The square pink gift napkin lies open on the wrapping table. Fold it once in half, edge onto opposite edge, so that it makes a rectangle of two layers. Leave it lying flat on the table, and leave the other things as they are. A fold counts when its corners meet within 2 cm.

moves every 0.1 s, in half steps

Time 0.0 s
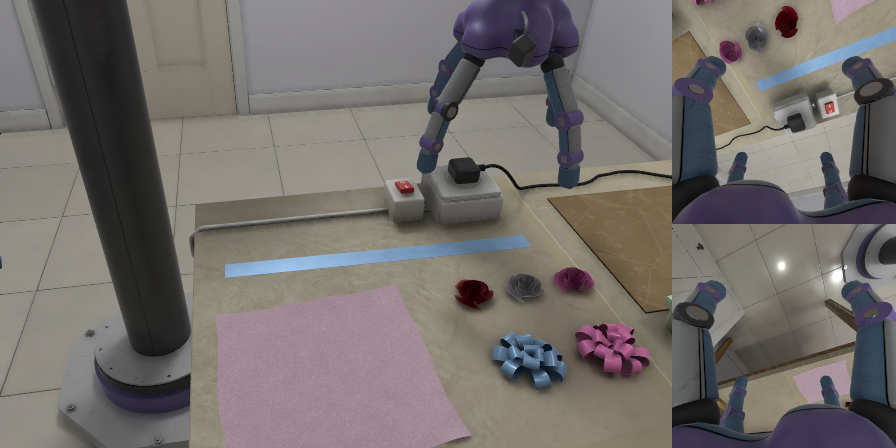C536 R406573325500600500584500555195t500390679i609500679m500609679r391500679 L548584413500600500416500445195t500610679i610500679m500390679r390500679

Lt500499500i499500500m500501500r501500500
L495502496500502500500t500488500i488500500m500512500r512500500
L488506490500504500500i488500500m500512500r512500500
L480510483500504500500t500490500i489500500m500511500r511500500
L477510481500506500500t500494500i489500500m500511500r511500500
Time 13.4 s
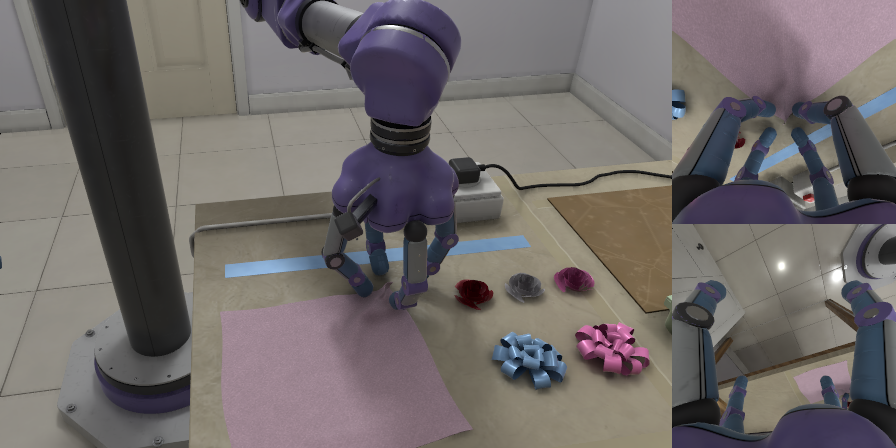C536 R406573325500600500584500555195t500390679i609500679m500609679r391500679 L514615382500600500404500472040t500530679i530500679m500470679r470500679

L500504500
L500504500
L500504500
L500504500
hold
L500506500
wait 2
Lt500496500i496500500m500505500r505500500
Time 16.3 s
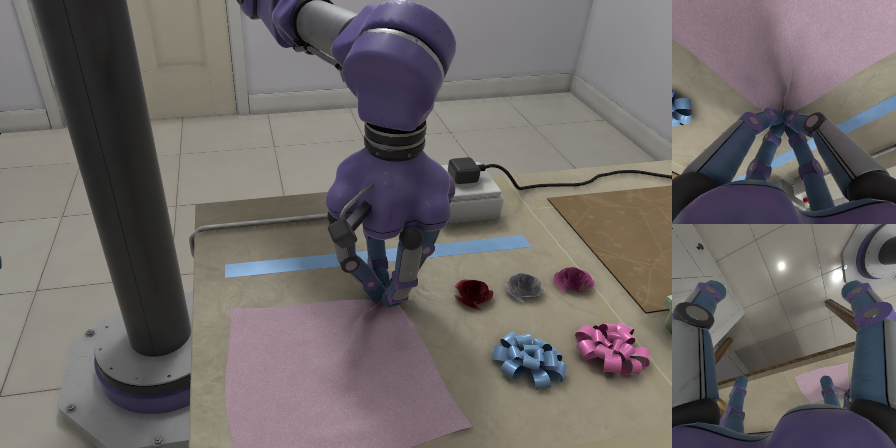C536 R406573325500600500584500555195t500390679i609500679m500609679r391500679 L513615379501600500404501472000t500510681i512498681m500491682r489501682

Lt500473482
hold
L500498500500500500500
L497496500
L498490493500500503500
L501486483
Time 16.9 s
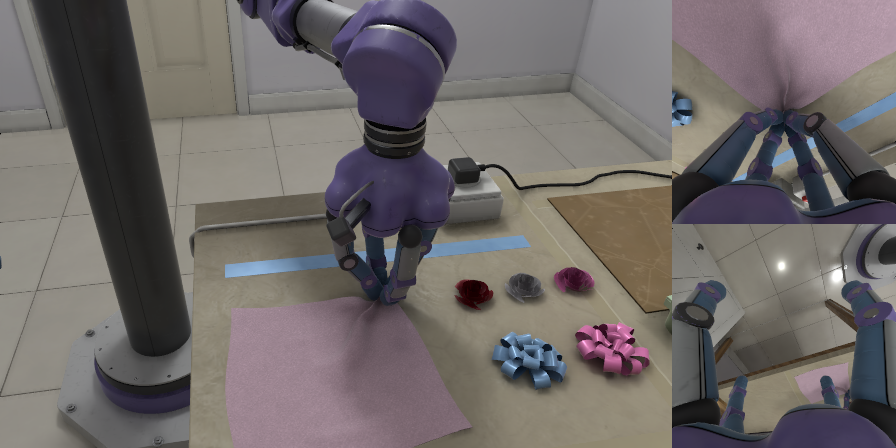C536 R406573325500600500584500555195t500390679i609500679m500609679r391500679 L513613378500600500404500472000t500510681i512498681m501491683r490502682

L503478471
L497476463
L495476462499500502500
L493482465
L493488478499500502500
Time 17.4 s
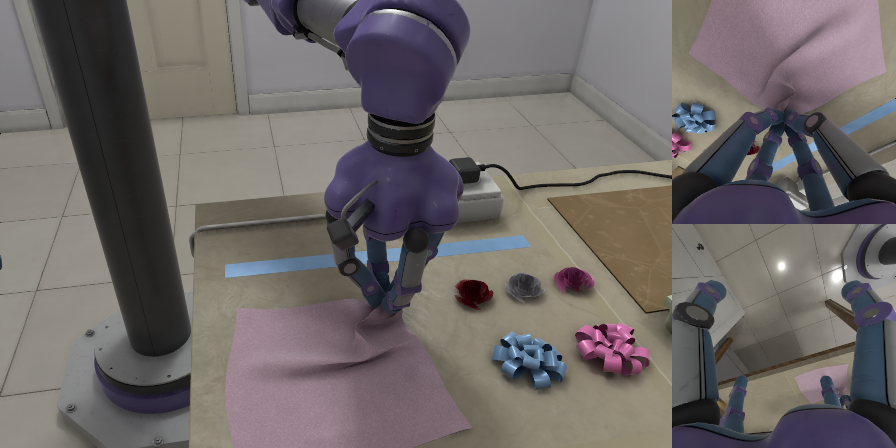C536 R407573325500600500584500555195t500390679i609500679m500609679r391500679 L512608369499600500404499472000t500510681i512498681m501491683r490502682

L493494489
hold
hold
hold
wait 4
L495496488
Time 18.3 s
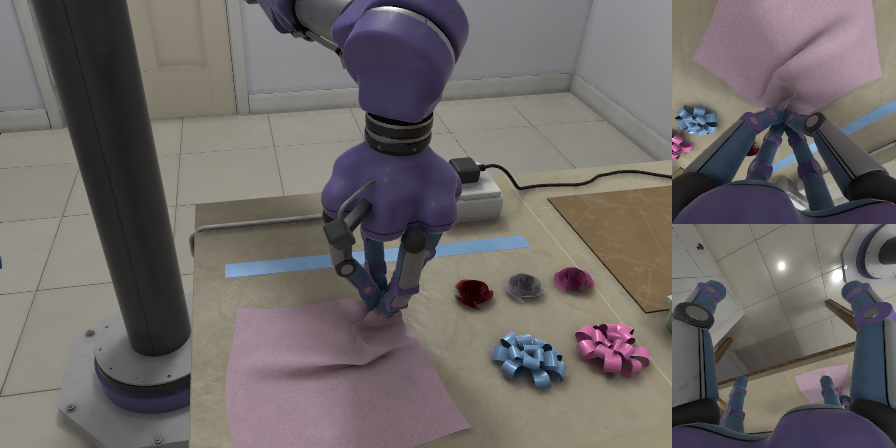C536 R406573325500600500584500555195t500390679i609500679m500609679r391500679 L511608368498600499404498472000t500510681i512498681m501491683r490502682

L488492477500500503500
L481490470
L479492472499502504500
L472494471
L466498472499500504500
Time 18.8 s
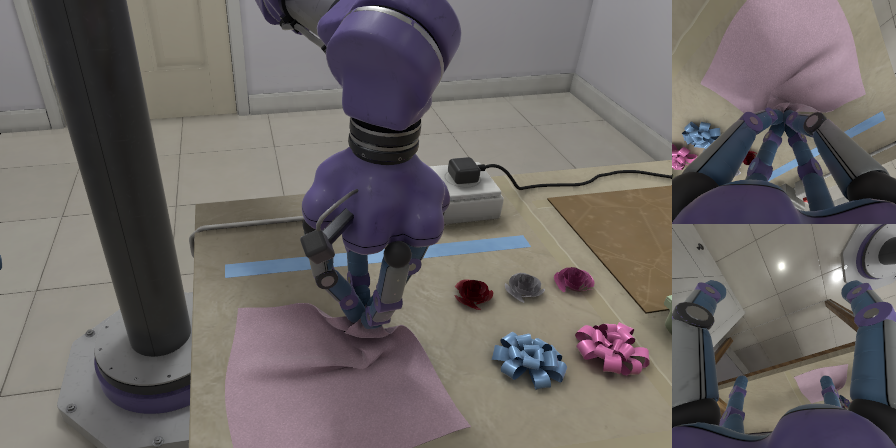C536 R407573325500600500584500555195t500390679i609500679m500609679r391500679 L505606361495600499404495473000t500510681i512498681m501491683r490502682

L461498472498500506500
L457498477498500506500
L450498481498500506500
L445498487498500506500
L446500496499500507500
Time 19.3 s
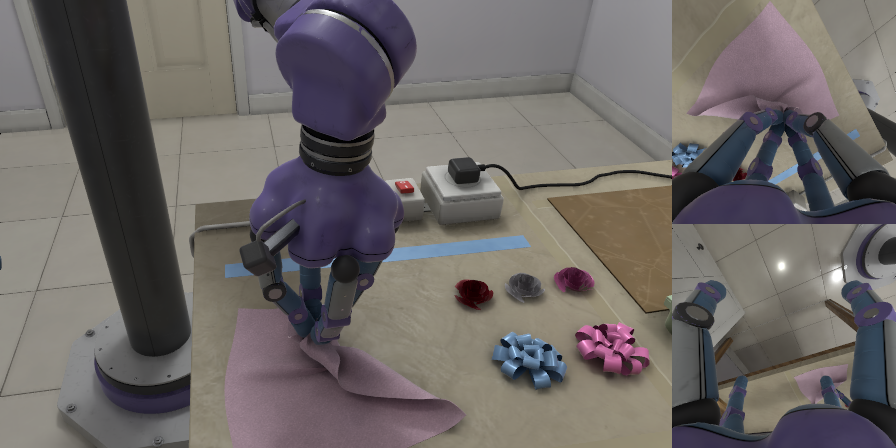C536 R406573325500600500584500555195t500390679i609500679m500609679r391500679 L492605356490599498404490473000t500510681i512498681m501491683r490502682

L446500504499500507500
L453498512
L458500519499500504500
L462498523499500504500
L470500527500500506500
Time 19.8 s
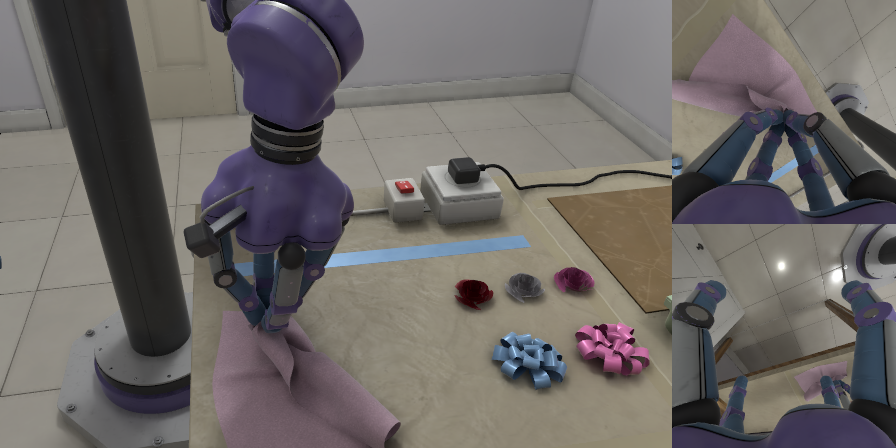C536 R406573325500600500584500555195t500390679i609500679m500609679r391500679 L480605360486599496405485473000t500510681i512498681m501491683r490502682

L475500526
L482500527
L485500527
L491500526
L496500515
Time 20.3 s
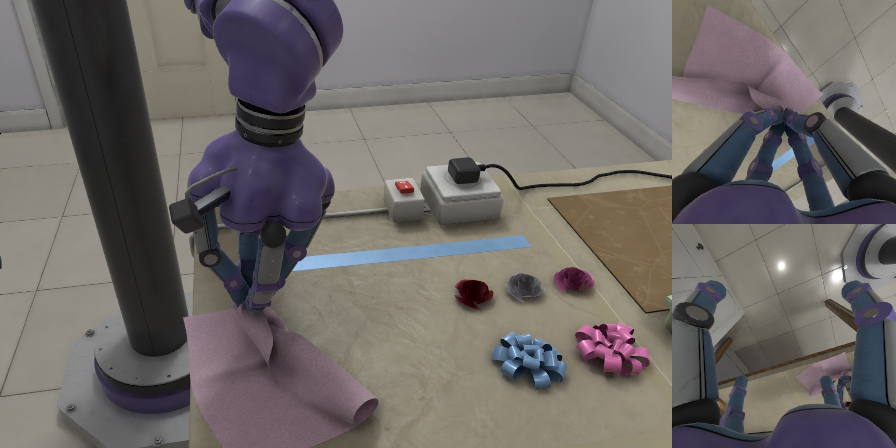C536 R406573325500600500584500555195t500390679i609500679m500609679r391500679 L476605367485599496405484473000t500510681i512498681m501491683r490502682

hold
hold
hold
L511500499
L524500499501500498500
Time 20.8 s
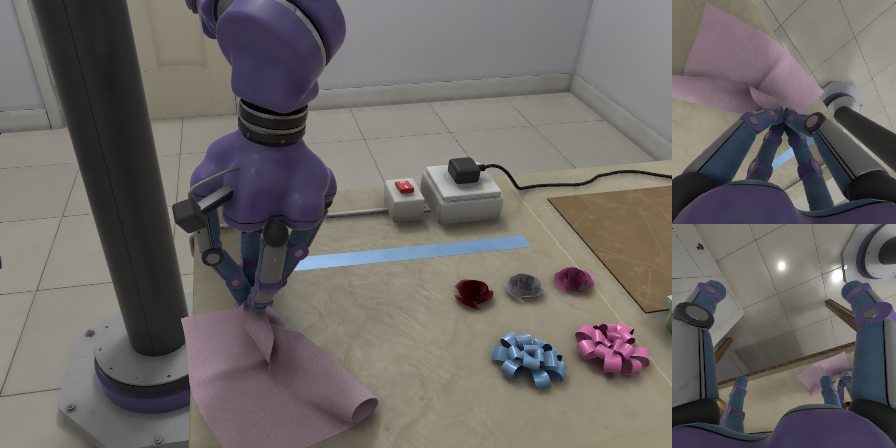C536 R406573325500600500584500555195t500390679i609500679m500609679r391500679 L478605367485599497405484473000t500510681i512498681m501491683r490501682

L535500499501500496500
L540502500501500496500
L547504500501500496500
L556504505501500493500
L563504509501500493500
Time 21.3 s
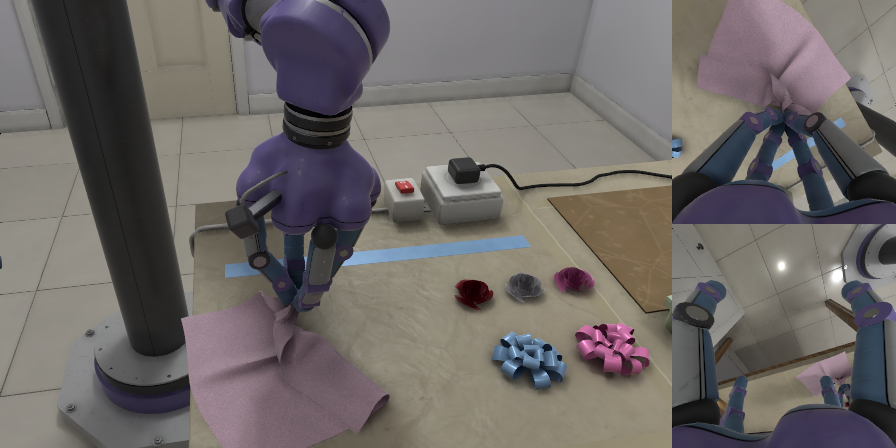C536 R406573325500600500584500555195t500390679i609500679m500609679r391500679 L490605368490599498404490473000t500510681i512498681m501491683r490501682

L566508514501502493500
L568510521501502493500
L566512527501500493500
L559512529501500493500
L551514530501500493500
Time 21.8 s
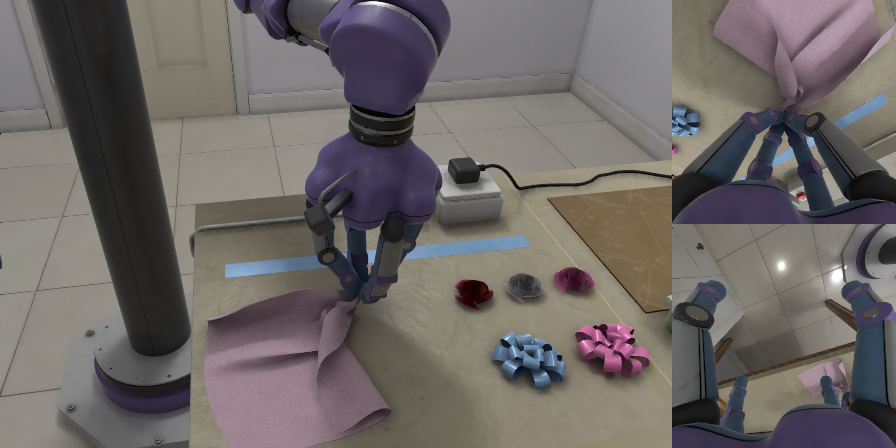C536 R406573325500600500584500555195t500390679i609500679m500609679r391500679 L508608374496600499404496473000t500510681i512498681m500491683r490501682

L540514526502500494500
L533512523502500494500
L526512522
L517510520501502496500
L509508511
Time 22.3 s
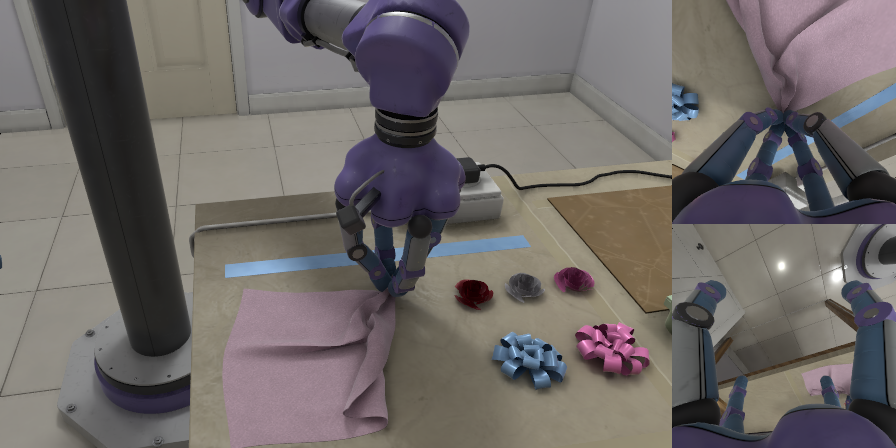C536 R407573325500600500584500555195t500390679i609500679m500609679r391500679 L515611380500600501403500474000t500510681i512498681m500491683r490501683

L503502503
hold
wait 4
L498502506
L497504513
L497506521
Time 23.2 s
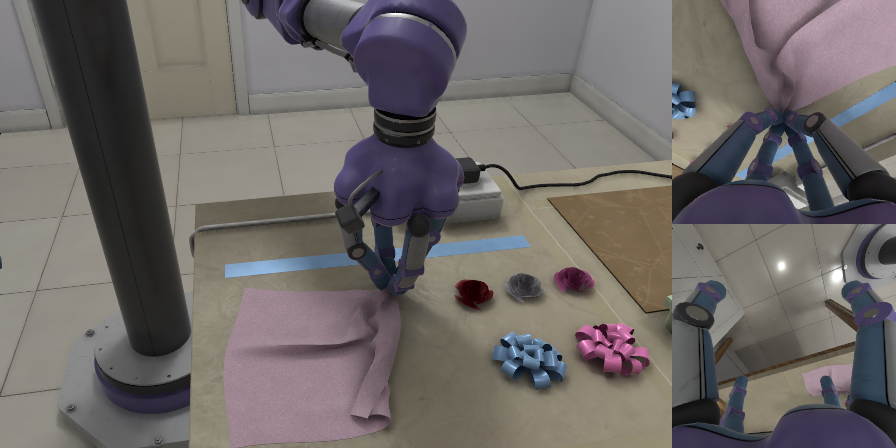C536 R406573325500600500584500555195t500390679i609500679m500609679r391500679 L515612381500600501403500474000t500510681i512498681m500491683r490501683

L498506524499500502500
L498506527
L497508529
L496506523
L497504516
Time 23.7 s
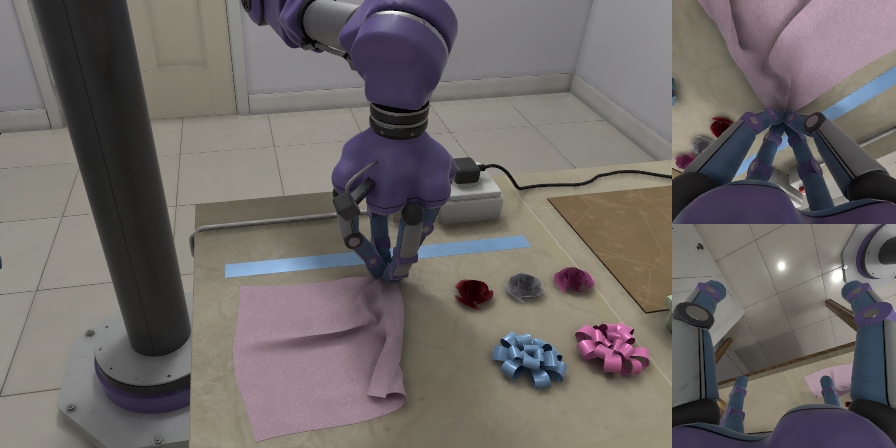C536 R406573325500600500584500555195t500390679i609500679m500609679r391500679 L514613388500600500403500474000t500510681i512498681m500491683r490501683

hold
L500502503
hold
hold
L498502499505500497500
L498504499512500492500
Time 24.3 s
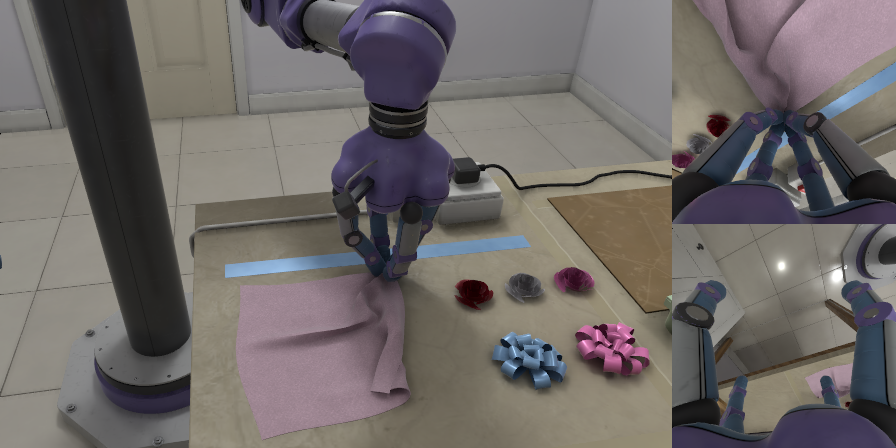C536 R407573325500600500584500555195t500390679i609500679m500609679r391500679 L514614389500600501403501474000t500510681i512498681m500491683r490501683

L497504497513500490500
L498504499513500490500
hold
L500502500504500498500
hold
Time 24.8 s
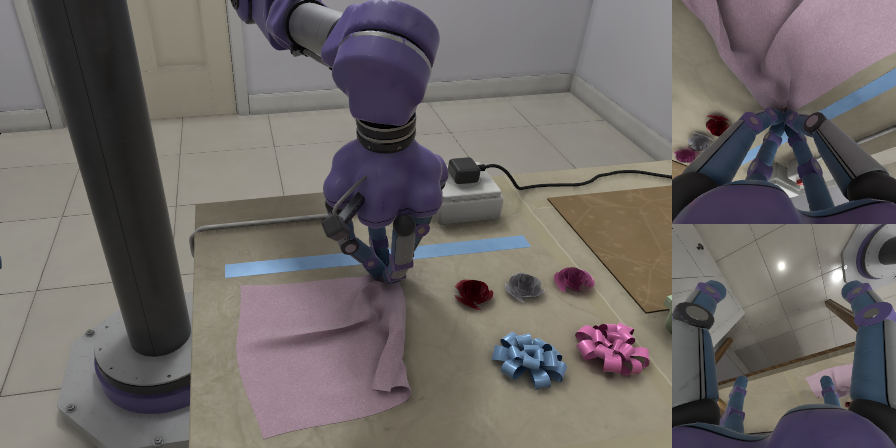C536 R406573325500600500584500555195t500390679i609500679m500609679r391500679 L514615389506599510404509474000t500510681i512498681m500491683r490501683

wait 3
Li463502474r538499474
Lt500481487i471502480m500528481r530499480
Lt500495494i489502491m500509491r507499494
Lt500507500i502502497m500494497r496498497
Lt500507499i504502498m500491498r491498499
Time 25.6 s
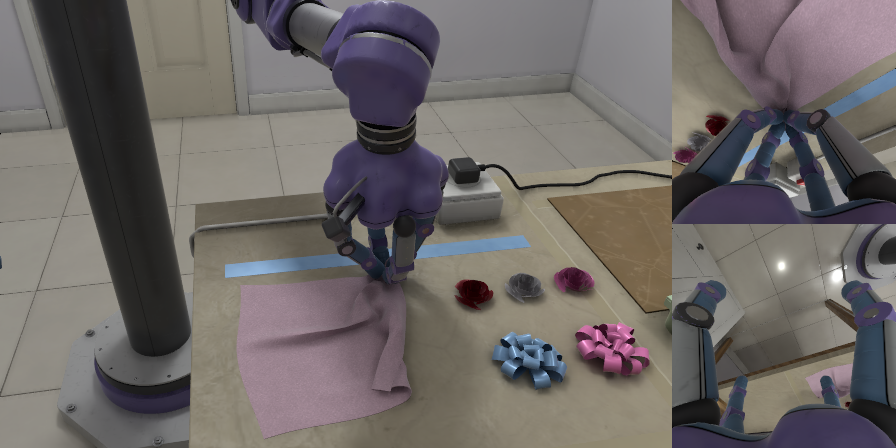C536 R406573325500600500584500555195t500390679i609500679m500609679r391500679 L514615389506599510404509475003t500512680i514499680m500490680r488502681

Lt500505499m500492498r495498497
hold
Lt500500499m500499500r500500499
Li499500500m500501500r501500500
Lt500496498i494500497m500506497r506500497
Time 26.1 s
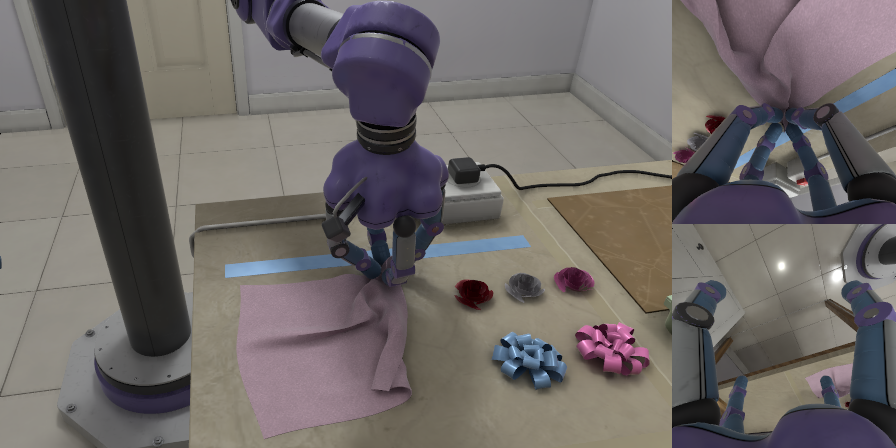C536 R406573325500600500584500555195t500390679i609500679m500609679r391500679 L514615389506599510404509475013t500517678i516500679m500483679r484500679

Lt500495498i492500496m500508496r508500496
Lt500497499i496500498m500504498r504500498
Lt500504501i504500500m500496501r495500501
Lt500507501i508500501m499491502r491499502
L500502500t500507501i509500501r491500502
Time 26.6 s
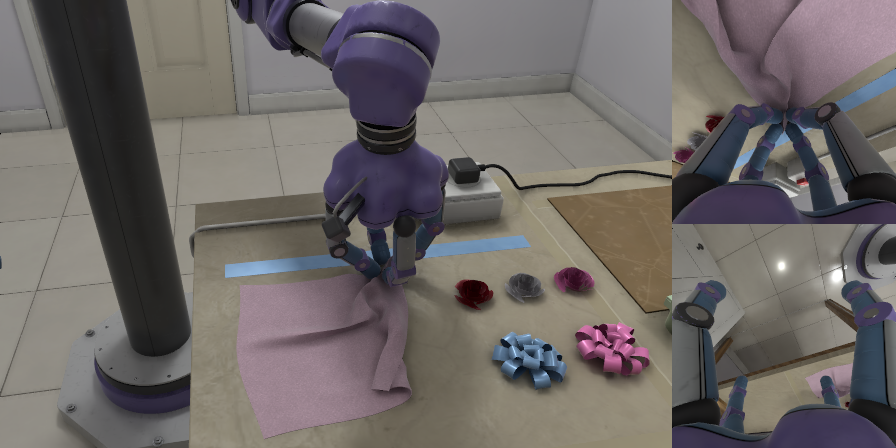C536 R406573325500600500584500555195t500390679i609500679m500609679r391500679 L514615389506599510404509475017t500519678i518500677m500482678r482500678

Lt500504501i506500502
L500502500t500505501i506500501m500495501r495500501
hold
L500502500
Lt500503500
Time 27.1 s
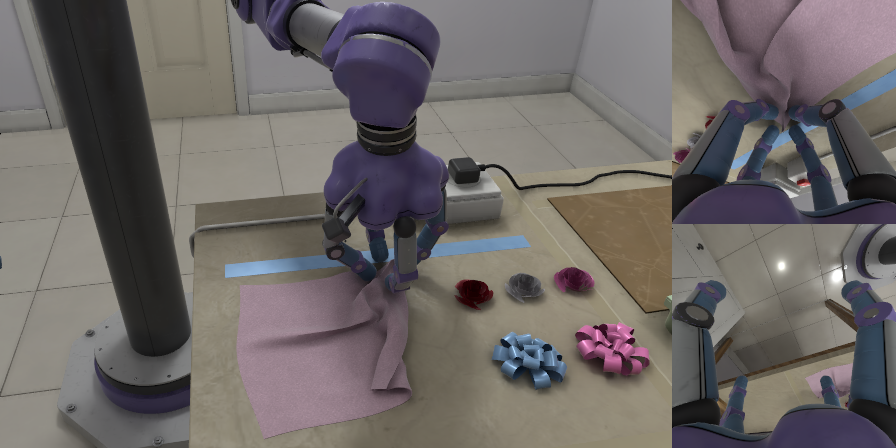C536 R406573325500600500584500555195t500390679i609500679m500609679r391500679 L514615389506599510404509475027t500523678i524500679m500476679r476500679

Lt500506501i503500500m500497500r497500500
Lt500506501
Lt500506501i504500501
L500504500i502500500
Lt500507501i504500500m500497500r497500500
L500502500
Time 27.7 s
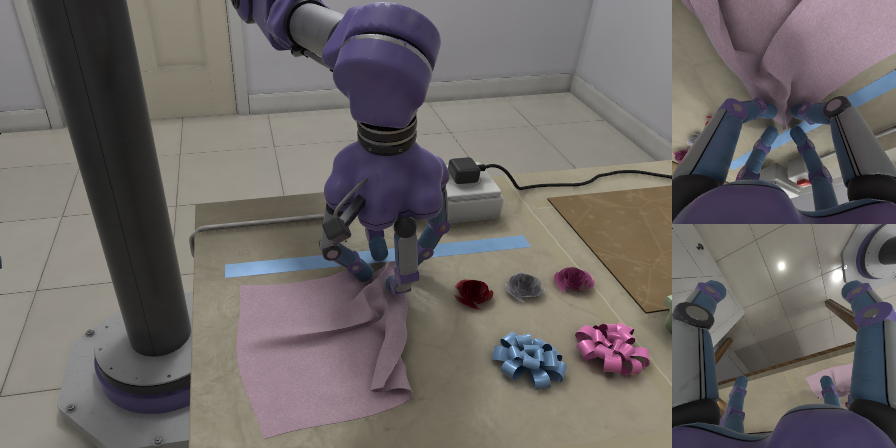C536 R406573325500600500584500555195t500390679i609500679m500609679r391500679 L514615389506599510404509475035t500528678i527500678m500473679r473500679

Lt500507502i504500501
hold
Lt500501500i498500499m500504498r504500498
Lt500496499i493500497m500509496r509500496
Lt500494498i491500496m500510496r510500496
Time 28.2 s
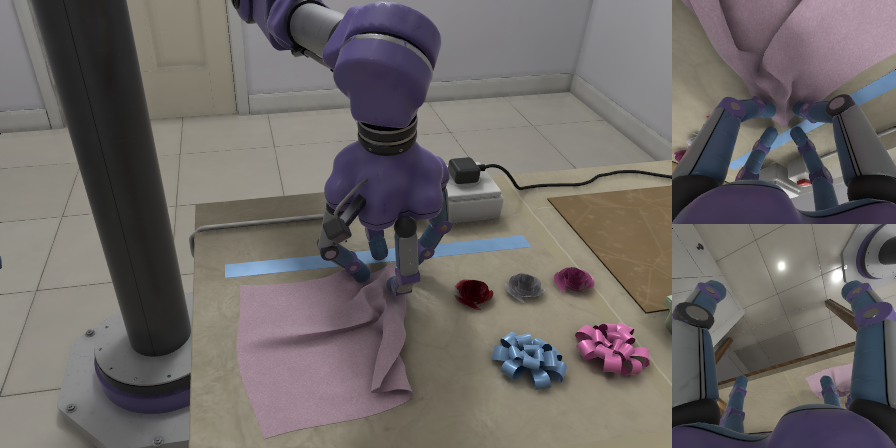C536 R406573325500600500584500555195t500390679i609500679m500609679r391500679 L514615389506599510404509475036t500530678i528500677m500474677r474500677

Lt500494498i491500497m500509497r509500497
Lt500502502i505500503m500492503r492500503
Li508500504m500490504r490500504
Lt500500502i502500503m500497503r497500503
L498490499500502500500t500498501
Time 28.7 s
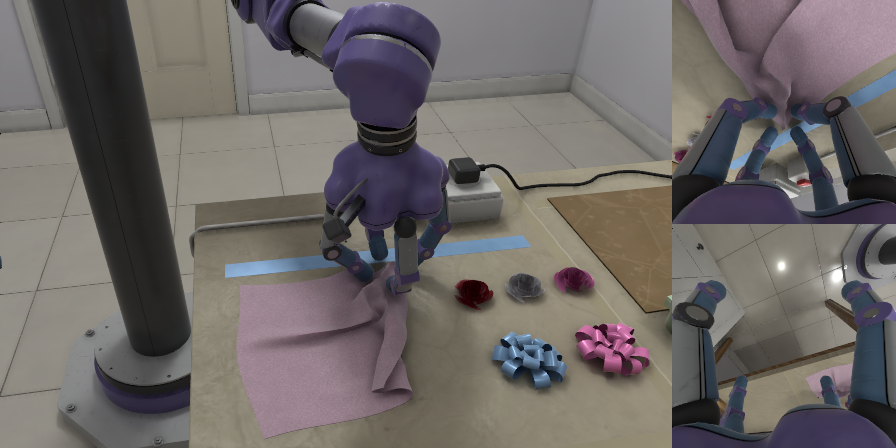C536 R406573325500600500584500555195t500390679i609500679m500609679r391500679 L514615389506599510404509475035t500527678i527500678m500473679r473500679

L497476495499506502500t500497501i496500500
L492466485497510503500t500498499i496500498m500504498r504500498
L488462474497512503500t500490496i485500493m500514493r514500493
L481464458497514503500t500497499i497500499m500504499r504500499
L473468445496516505500t500494497i492500496m500508496r508500496
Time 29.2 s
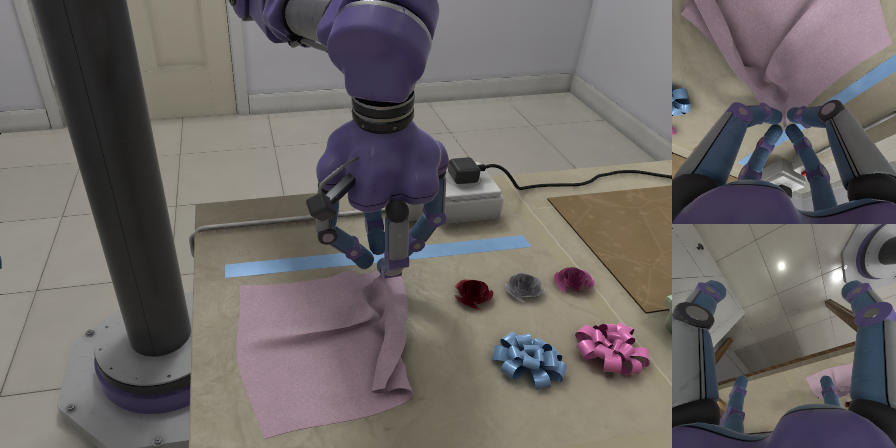C536 R406573325500600500584500555195t500390679i609500679m500609679r391500679 L511607383505600508402506483015t500519676i516500675m500484675r484500675

L469474434496518505500t500504503i507500504m500493504r493500504
L466480429495520503500t500501501i501500501m500499501r499500501
L466486426495520503500t500497499i496500499m500503499r503500499
L467490430493518505500t500502501i504500502m500496502r496500502
L472494440493516505500
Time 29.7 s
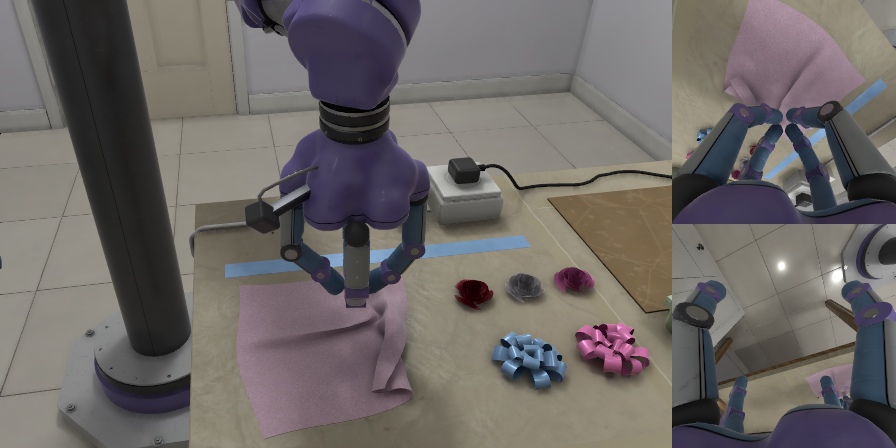C536 R406573325500600500584500555195t500390679i609500679m500609679r391500679 L502602365502600503400502501015t500519677i516500676m500484676r484500676

L476498451495514503500
L480498459496510502500
L486500467494508500500
L493500481
hold
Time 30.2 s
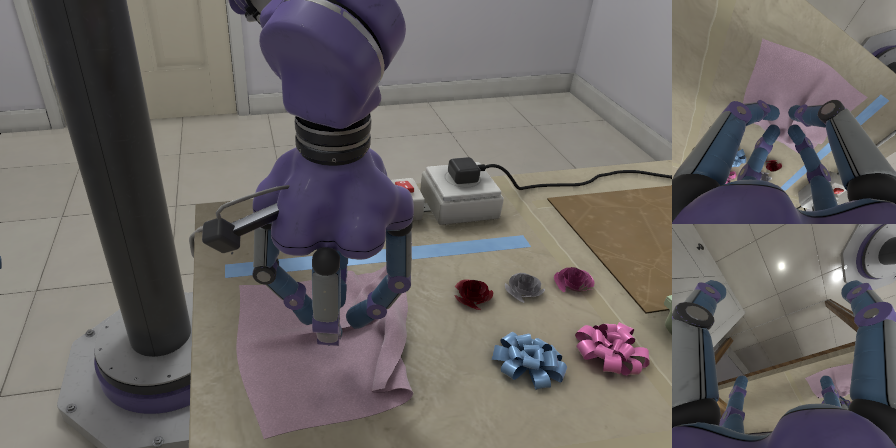C536 R406573325500600500584500555195t500390679i609500679m500609679r391500679 L498602355500600500400500510025t500523679i522500679m500478679r478500679

hold
hold
L501508498
L501518496500500497500
L504528493500500494500
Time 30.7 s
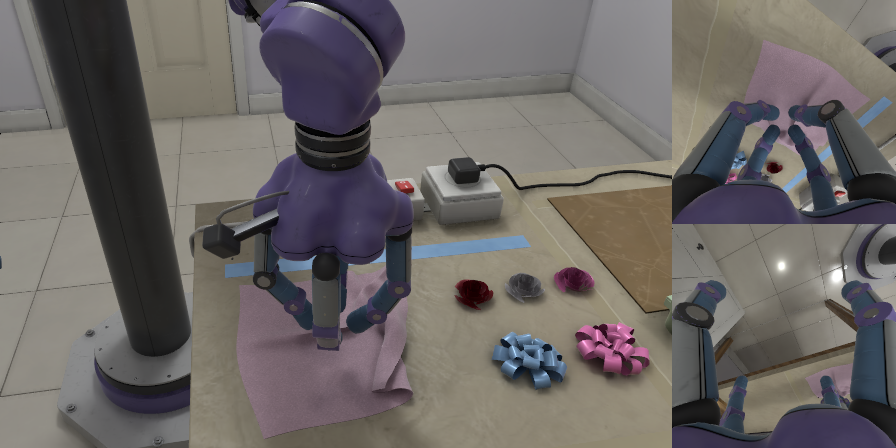C536 R406573325500600500584500555195t500390679i609500679m500609679r391500679 L498604354501600500400501509025t500523679i522500679m500478679r478500679

L504536493498502493500
L504540493498502493500
L502540494498500493500
L501532496
L501524498498500496500
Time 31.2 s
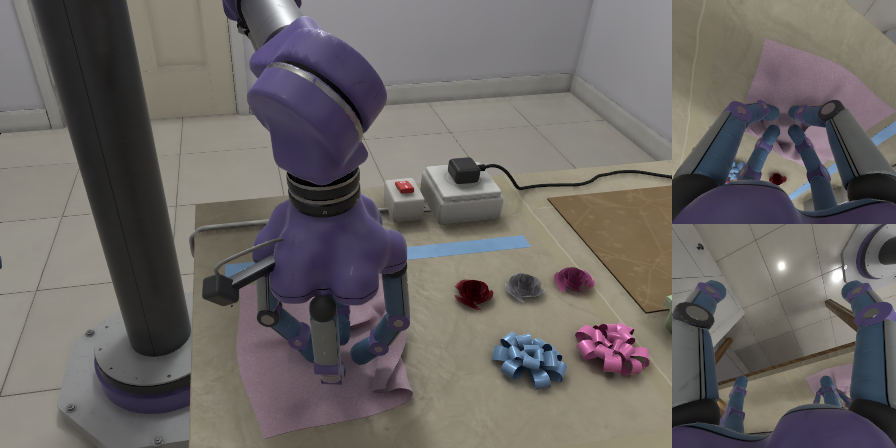C536 R406573325500600500584500555195t500390679i609500679m500609679r391500679 L499613353506600499401506510025t500523679i522500679m500478679r478500679

L501512498
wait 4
L500502500
hold
hold
L502502501t500504500i503500500m500497500r497500500
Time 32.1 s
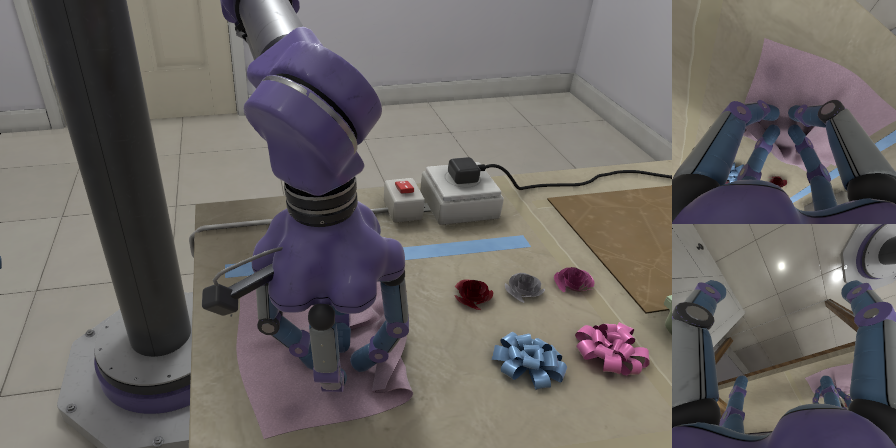C536 R406573325500600500584500555195t500390679i609500679m500609679r391500679 L499615352508600498401508510025t500522679i522500679m500478679r478500679

L504502501
L506502500t500507500i505500500m500495500r495500500
L506502500499500502500t500507501
L506502500t500509501i505500500m500494500r494500500
L507502501i504500500
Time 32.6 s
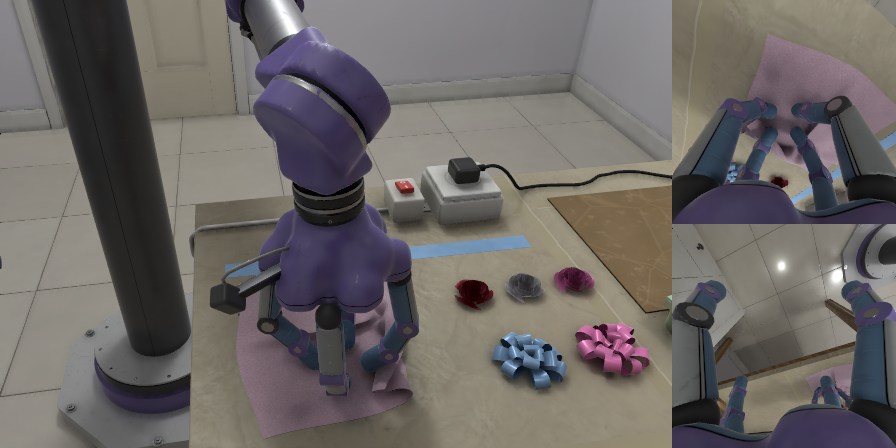C536 R406573325500600500584500555195t500390679i609500679m500609679r391500679 L500615352507600498401507510037t500530678i528500679m500472678r472500678

L506502500t500509501i506500500m500494500r494500500
L506502500t500508501
L506502500t500509501i505500500m500495500r495500500
L506504500t500507501
L504504501t500509501i505500500m500495500r495500500
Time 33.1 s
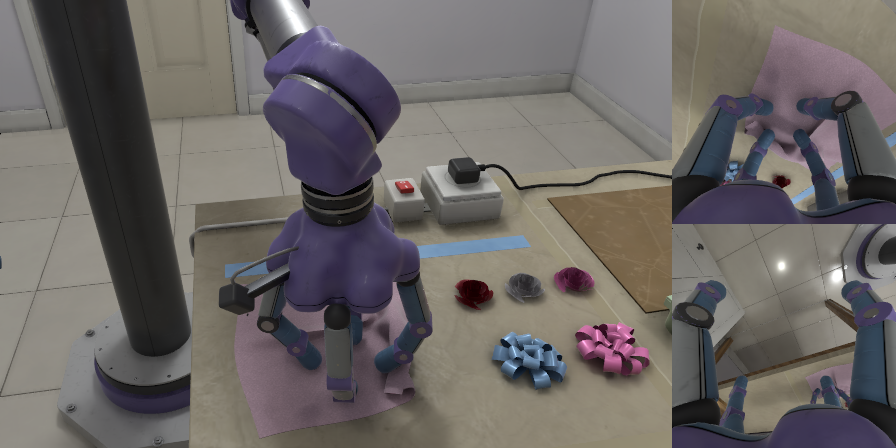C536 R406573325500600500584500555195t500390679i609500679m500609679r391500679 L502615352507600498401507510054t500539678i535500678m500465678r465500678

L504502501
L507502501t500509501i506500500m500495500r495500500
L507504501t500507501
L507504501t500508501i505500500m500495500r495500500
L506502500t500506502
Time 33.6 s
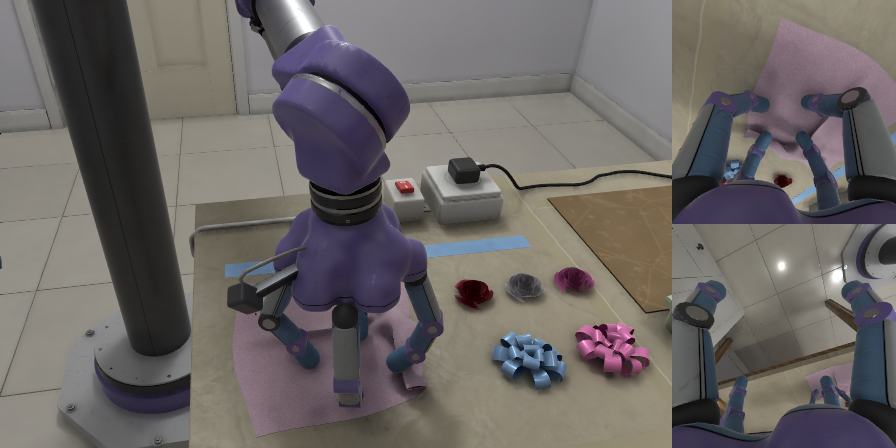C536 R406573325500600500584500555195t500390679i609500679m500609679r391500679 L504615352506600498401507510068t500547678i542500678m500459678r459500678

L506502500t500508501i505500500m500494500r494500500
L506504500t500506501
L507504501t500508501i506500500m500494500r494500500
L506504500500500500500t500506501
L506504500t500507501i505500500m500495500r495500500
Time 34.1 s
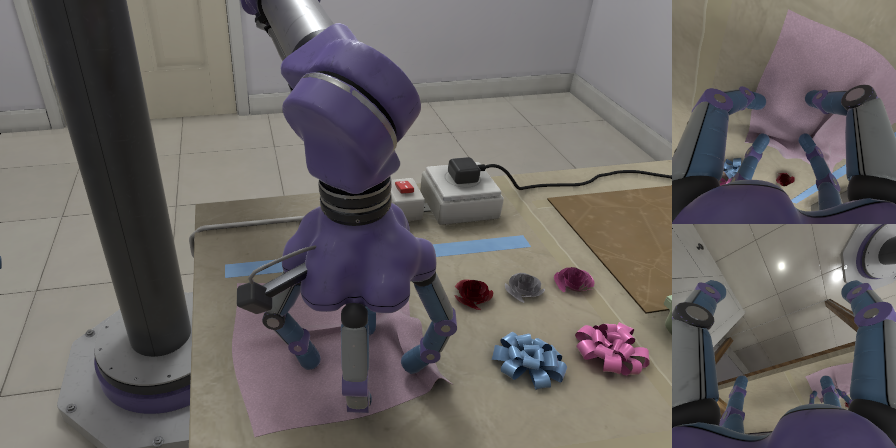C536 R406573325500600500584500555195t500390679i609500679m500609679r391500679 L506615352506600498401506510083t500554679i548500679m500451678r451500678

L504502501
L506502500498500499500t500507500i505500500m500495500r495500500
L506504500t500505500
L506502500t500506500i506500500m500495500r495500500
L506502500
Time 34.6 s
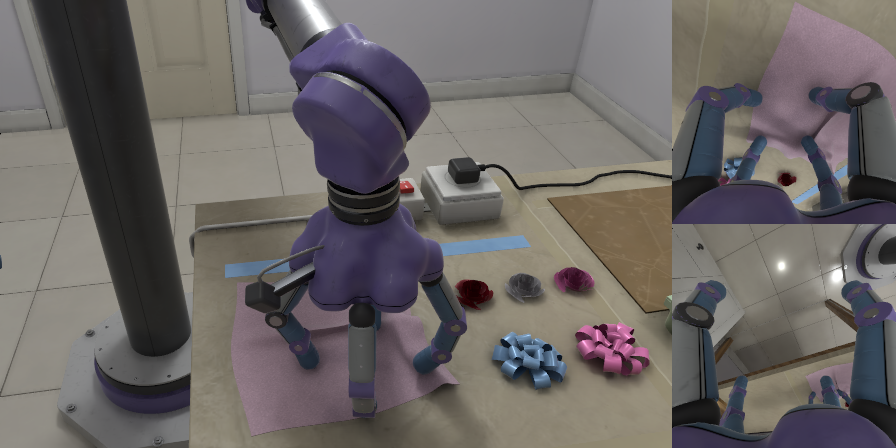C536 R406573325500600500584500555195t500390679i609500679m500609679r391500679 L507615352506600497401506510095t500561679i555500679m500445679r445500679

L508502499t500506500i505500500m500495500r495500500
L508502499500500500500
L506502500t500506500i505500500m500494500r495500500
L506502500t500504500r496500500
L506502500t500505500i506500500m500494500r494500500
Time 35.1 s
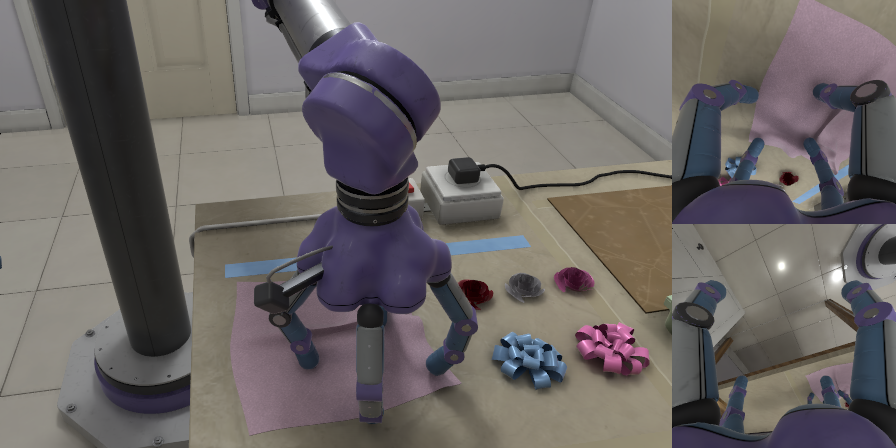C536 R406573325500600500584500555195t500390679i609500679m500609679r391500679 L509615351505600497401506510109t500567679i561500679m500438679r439500679

L508502499
L508502499t500505500i505500500m500495500r494500500
L507502498r496500500
L506502500t500504500i505500500m500495500r495500500
L506502500
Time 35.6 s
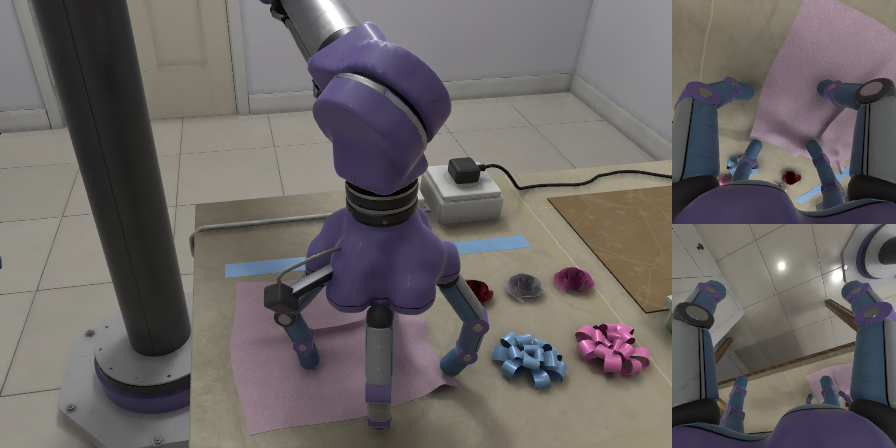C536 R406573325500600500584500555195t500390679i609500679m500609679r391500679 L510615351505600497401505510122t500574678i568500679m500432679r432500679

hold
L503502500t500499501
Lt500497501i496500500m500504500r504500500
Lt500493500i490500499m500509499r509500499
L500504500498500499500t500490499i487500499m500513499r513500499
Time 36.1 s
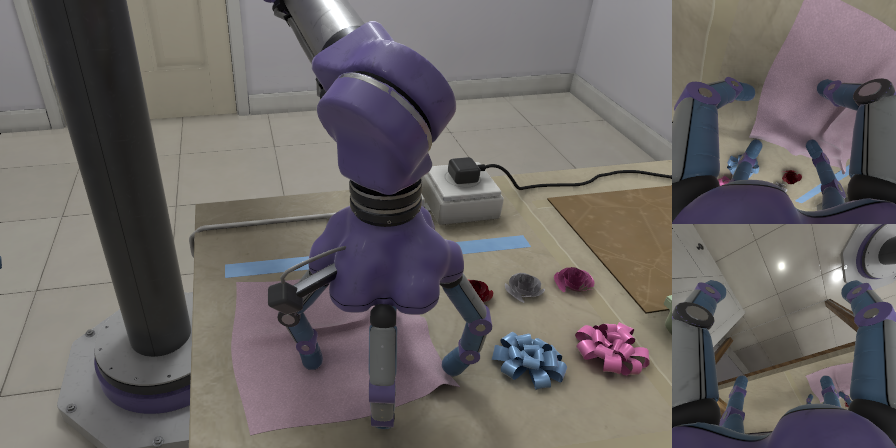C536 R406573325500600500584500555195t500390679i609500679m500609679r391500679 L511615351505600497401505510116t500572679i564500678m500436678r436500678

Lt500497500i505500501m500496501r496500501
Li509500501
hold
L500502500t500502501m500496500r496500500
hold
Lt500502500
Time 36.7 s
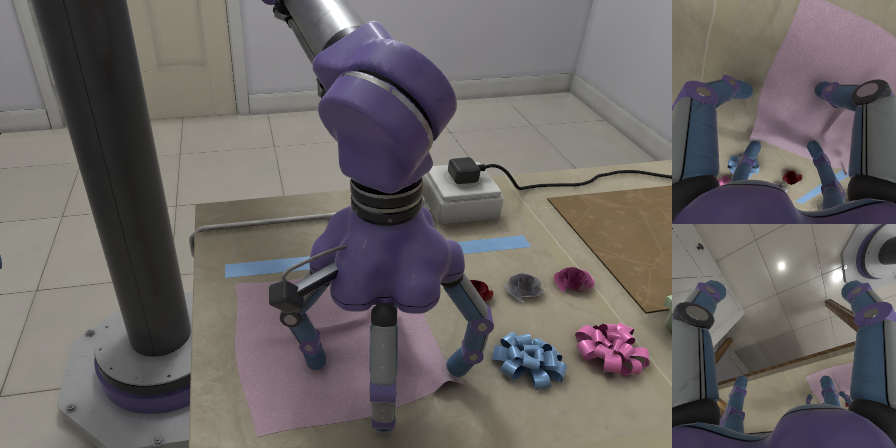C536 R406573325500600500584500555195t500390679i609500679m500609679r391500679 L511615351505600497401505510121t500570679i570500679m500429679r429500679

hold
L500496500500502500500t500495500i495500500m500505500r505500500
L499486502t500495500
L496478505500504500500t500495500i495500500m500505500r505500500
L492472512502506501500t500495500i495500500m500505500r505500500
L488472524503508500500t500495500i495500500m500505500r505500500
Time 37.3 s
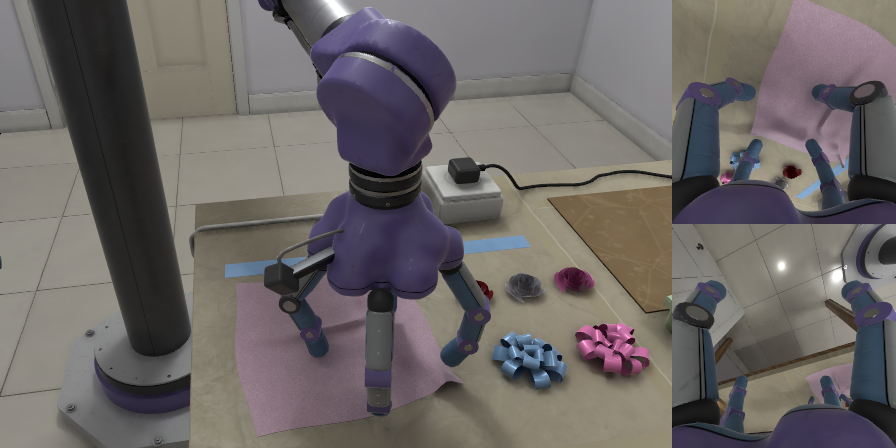C536 R406573325500600500584500555195t500390679i609500679m500609679r391500679 L510611353504600497401505513110t500564679i565500679m500435679r435500679

L482474534503508500500t500497499m500505499r505500499
L472484545503510503500t500492499i488500498m500513498r513500498
L472494552505510504500t500497499i496500499m500504499r504500499
L470506554505510504500t500501500i501500500m500498500r498500500
L474518549503510503500
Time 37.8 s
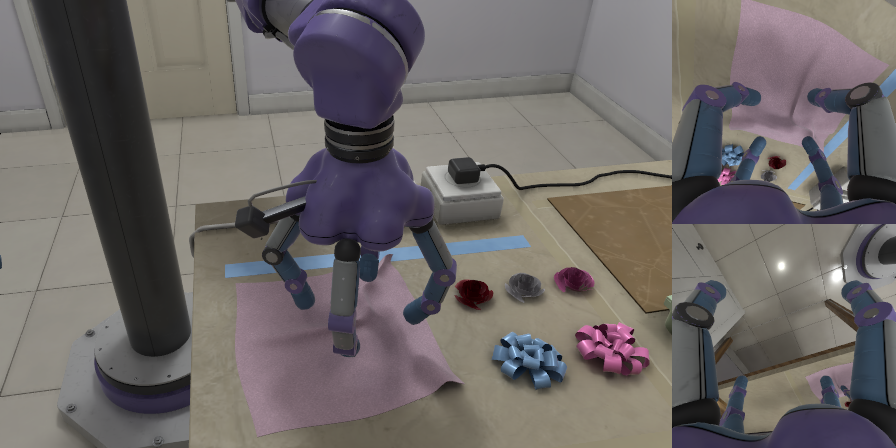C536 R406573325500600500584500555195t500390679i609500679m500609679r391500679 L504607364502600498402503522095t500558678i557500678m500443678r443500678

L479526540503510503500m500496501r496500501
L485530530504508501500t500501501
L490530518503506503500
L495528509503504503500
L499520504502502501500
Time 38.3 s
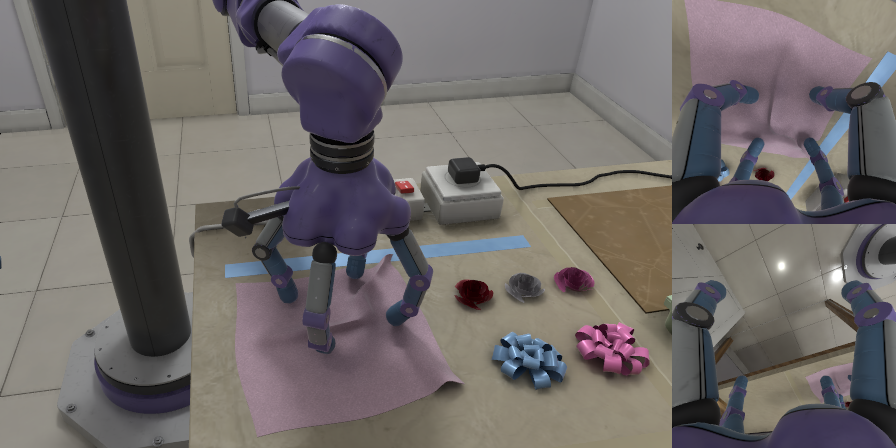C536 R406573325500600500584500555195t500390679i609500679m500609679r391500679 L500614372500600500404500529102t500561679i560500679m500439679r439500679

L500508500500502500500
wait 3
L500502500
hold
hold
L500504500
Lt500502500i504500501m500498500r498500500
Lm500497500r497499500
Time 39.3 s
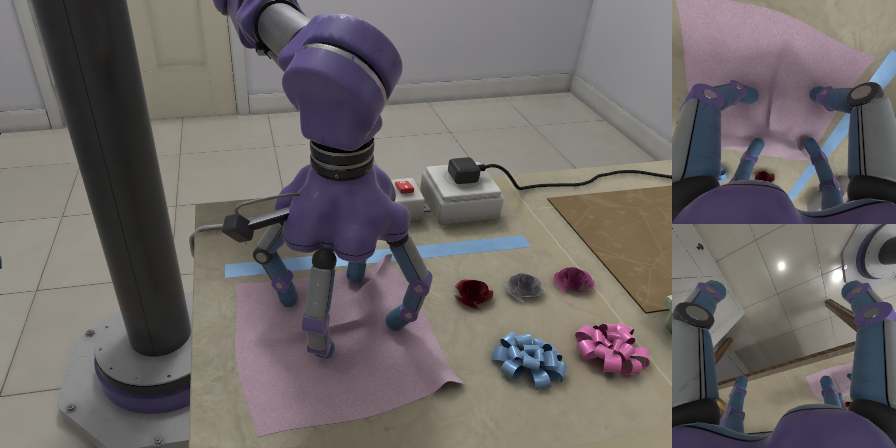C536 R406573325500600500584500555195t500390679i609500679m500609679r391500679 L500615371500600500404500529104t500562679i561500679m500438679r438500679

L499502502t500503500i505500501
Lt500501500i504500500
L500504500t500503500i507500500m500497500r496500500
L500504500m500498500
Li505501500
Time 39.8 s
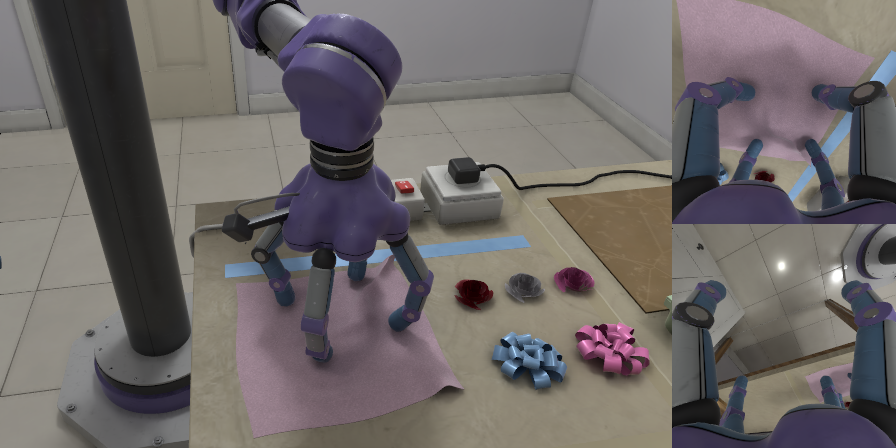C536 R406573325500600500584500555195t500390679i609500679m500609679r391500679 L500615372500600500404500529110t500565679i567500679m500435679r435500679

Li504501500r497500500
Lt500503500i506501500m500497500r494500500
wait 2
Lr496501501
L500504500t500503500i505500500m500496500r494501501
Lr493501501
